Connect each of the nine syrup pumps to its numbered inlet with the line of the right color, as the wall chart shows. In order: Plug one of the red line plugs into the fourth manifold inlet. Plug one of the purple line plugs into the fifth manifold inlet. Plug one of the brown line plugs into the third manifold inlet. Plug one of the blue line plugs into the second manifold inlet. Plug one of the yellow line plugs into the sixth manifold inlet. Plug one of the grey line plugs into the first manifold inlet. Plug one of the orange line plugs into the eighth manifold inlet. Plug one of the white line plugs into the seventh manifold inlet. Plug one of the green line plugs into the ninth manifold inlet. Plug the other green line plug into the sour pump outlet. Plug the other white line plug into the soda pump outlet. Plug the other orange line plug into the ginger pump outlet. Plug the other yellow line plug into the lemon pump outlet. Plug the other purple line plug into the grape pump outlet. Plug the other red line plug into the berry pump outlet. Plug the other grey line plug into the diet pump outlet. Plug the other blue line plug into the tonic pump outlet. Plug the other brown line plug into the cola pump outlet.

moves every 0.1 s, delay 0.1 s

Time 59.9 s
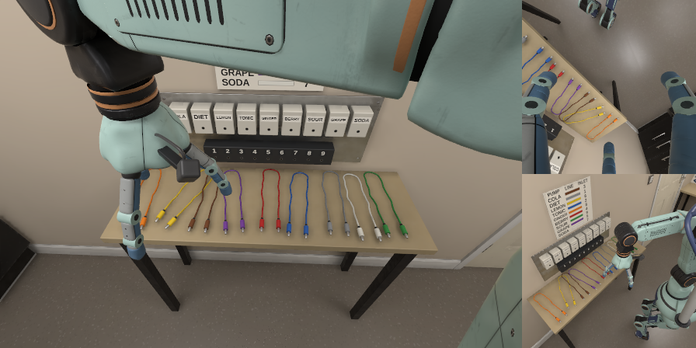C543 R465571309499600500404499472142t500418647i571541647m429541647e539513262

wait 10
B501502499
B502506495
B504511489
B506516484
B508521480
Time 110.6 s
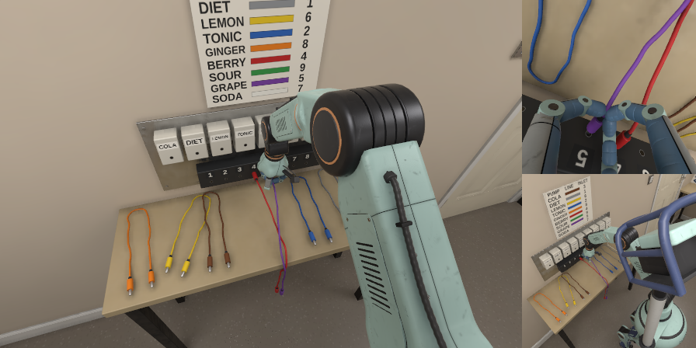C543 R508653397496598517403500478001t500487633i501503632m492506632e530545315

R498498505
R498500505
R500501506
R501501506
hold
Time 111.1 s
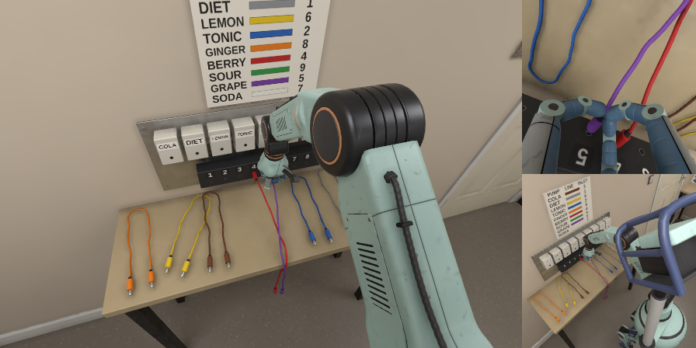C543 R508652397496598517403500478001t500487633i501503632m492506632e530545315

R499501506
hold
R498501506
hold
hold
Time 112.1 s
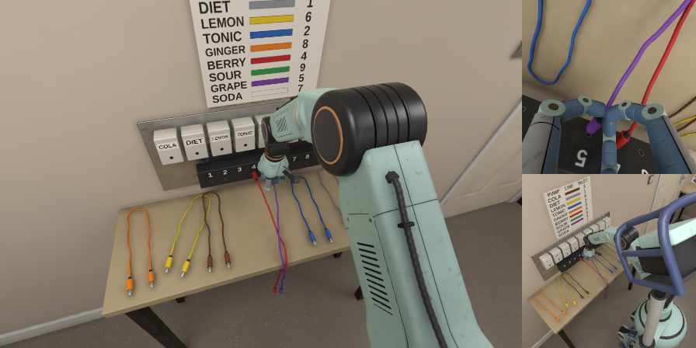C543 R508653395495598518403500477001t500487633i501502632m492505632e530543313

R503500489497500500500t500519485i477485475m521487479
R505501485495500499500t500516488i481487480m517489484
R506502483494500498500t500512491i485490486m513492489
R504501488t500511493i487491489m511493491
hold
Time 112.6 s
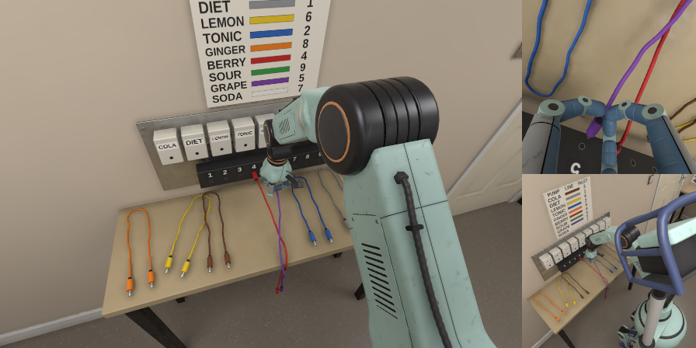C543 R510653388497599511403500478002t500487633i501502633m492506632e531541312

hold
hold
hold
hold
R499500507503500501500
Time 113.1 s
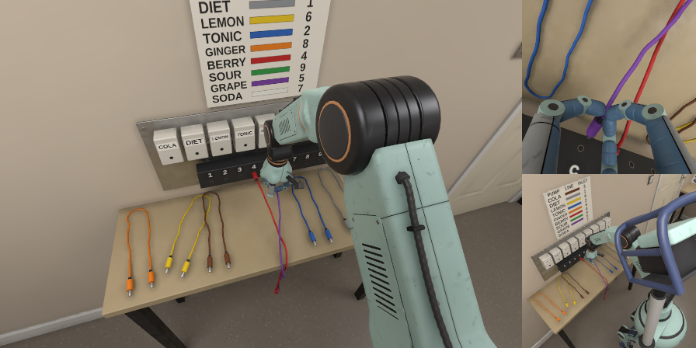C543 R510653388497599511403500478002t500487634i501502633m491506632e531541312

R497499514506500502500
R496499515
R497500512
R497502510501500500500
R497502507
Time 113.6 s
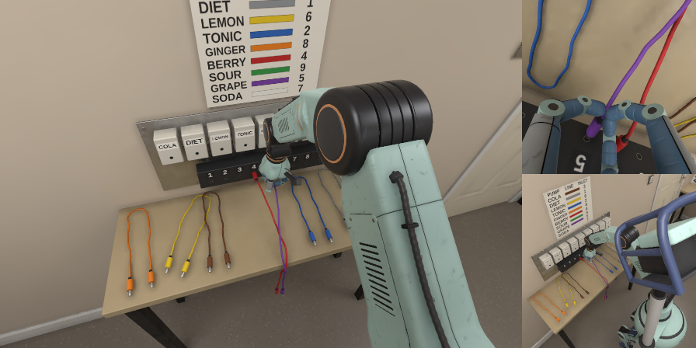C543 R509653395495599517403499478002t500487634i501502633m491506632e530544314

R497502505
R498501504
R499500504
R499499505
R499497505503500501500t500513491i484489485m514491488
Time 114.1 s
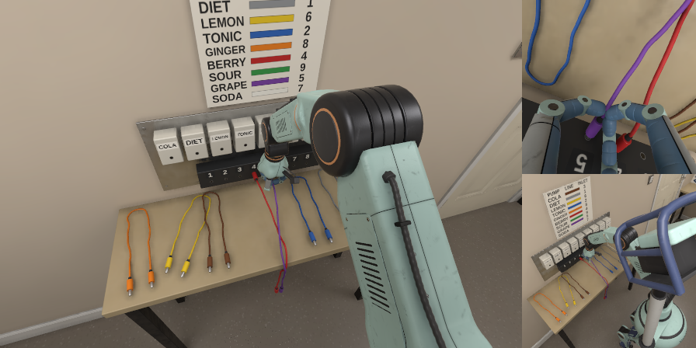C543 R508654397495598517403499478002t500487634i501502633m491506632e530546315

R499497504506500502500t500515489i482488482m516490486
R500497502t500517487i480487478m518489482
Rt500519485i478486475m520488480
Rt500520484i477485472m522487477
Rt500521483i476484471m523486476
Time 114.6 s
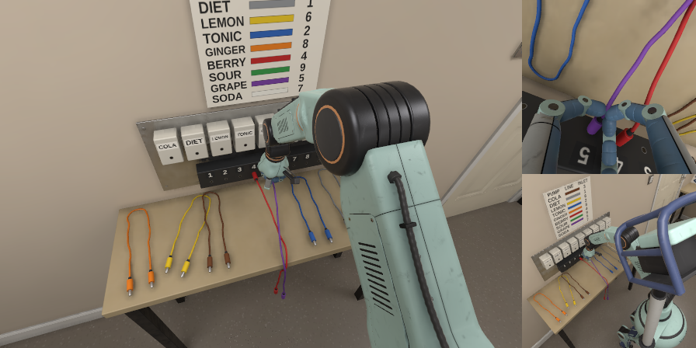C543 R508653398494597522403499478001t500487633i501502633m492505632e530544314

hold
hold
R499501503506500502500
R499502505512500503500
R499501506514500504500
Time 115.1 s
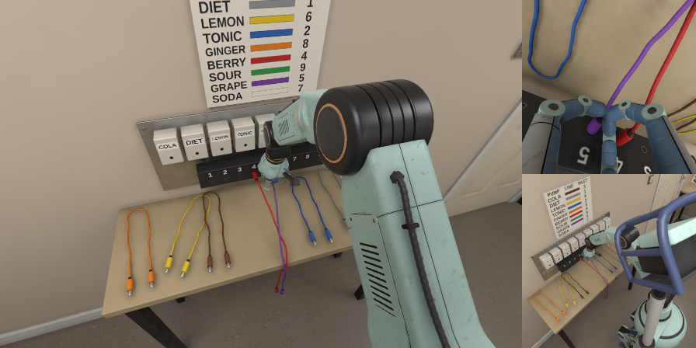C543 R508653399492595530403499478001t500487633i501502633m492505632e531542312

R498500507514500504500
R498499507509500502500
R498499508
R498499509t500519485
R498499510501500501500
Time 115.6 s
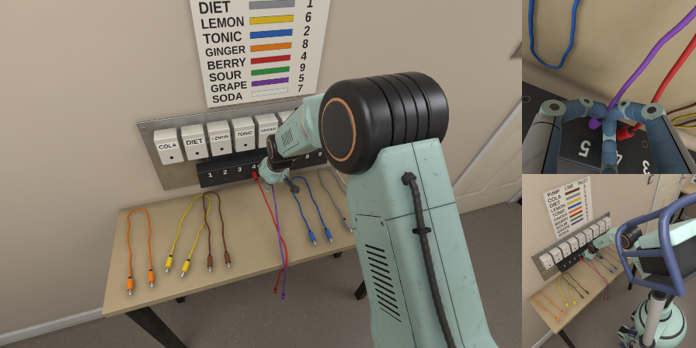C543 R507653401489590542403498477000t500489632i501501632m492505632e531540311

hold
hold
hold
hold
hold
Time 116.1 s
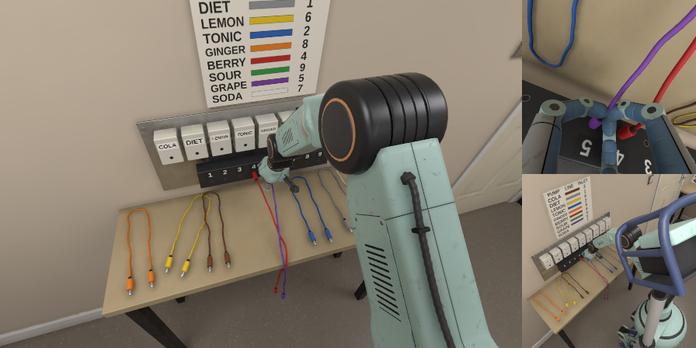C543 R507653401488590542403498477000t500489632i501501632m493505632e531540311

hold
hold
hold
hold
hold
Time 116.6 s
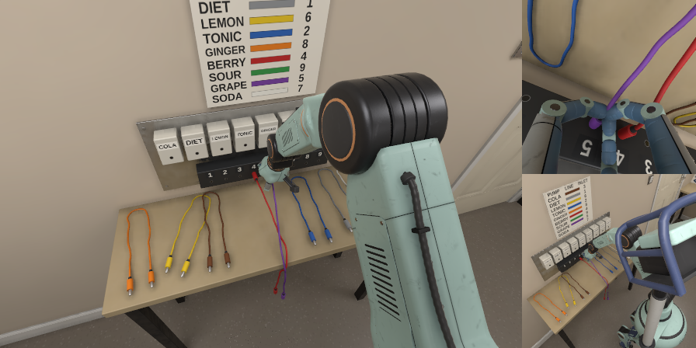C543 R507653401488590542403498478000t500490631i502500632m493504631e531540311

hold
hold
hold
R500500502i475487473
R500500499t500513489i481490480m517490483
